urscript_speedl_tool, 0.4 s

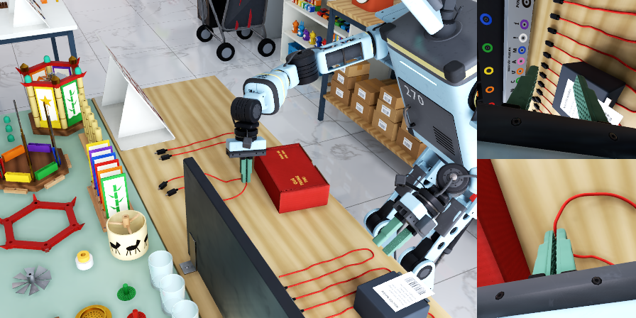R 34 943 1288, 1 95 -30, -97 -7 -24, 3. L 340 830 884, -70 64 -32, 58 77 27, 47. Base. Camera 987, 1 56 83, 100 -1 0

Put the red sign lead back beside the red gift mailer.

speedl(in_tool([0.105, 0.029, 0.067, -0.11, 0.12, 0.11]), a=5) # right
rq_move(254) # right
speedl(in_tool([0.000, 0.000, 0.000, 0.00, 0.00, 0.00]), a=5) # left
rq_move(145) # left
set_base([0.000, 0.000, 0.000])
